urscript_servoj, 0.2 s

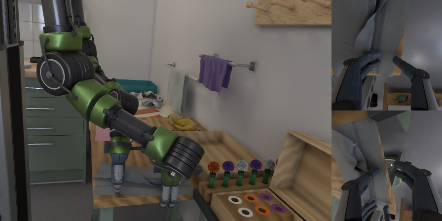R joints 33 2 70 50 -103 58, 394 -283 8, 2 31 -95, -7 -95 -31, 32, tips 0 -25 145, 12 23 147, -12 24 147. L joints -65 11 67 24 -47 139, 261 -239 24, 0 3 -100, -7 -100 -3, 26, tips 0 22 146, 12 -21 147, -12 -21 147. Torso joints 754. Camera 199 -919 455, 25 93 -28, 97 -23 10
servoj([0.5752, 0.0332, 1.2160, 0.8659, -1.7965, 1.0196]) # right
rq_move(191) # right
set_thumb([0.000, -0.025, 0.145]) # right
set_index([0.012, 0.023, 0.147]) # right
set_middle([-0.012, 0.024, 0.147]) # right
servoj([-1.1335, 0.1923, 1.1765, 0.4263, -0.8139, 2.4269]) # left
rq_move(203) # left
set_thumb([0.000, 0.022, 0.146]) # left
set_index([0.012, -0.021, 0.147]) # left
set_middle([-0.012, -0.021, 0.147]) # left
set_torso([0.754])

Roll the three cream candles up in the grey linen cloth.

servoj([0.5802, 0.0368, 1.2071, 0.8575, -1.7927, 1.0139]) # right
set_middle([-0.012, 0.023, 0.147]) # right
servoj([-1.1336, 0.1920, 1.1778, 0.4259, -0.8149, 2.4275]) # left
set_index([0.012, -0.021, 0.146]) # left
set_middle([-0.012, -0.020, 0.147]) # left
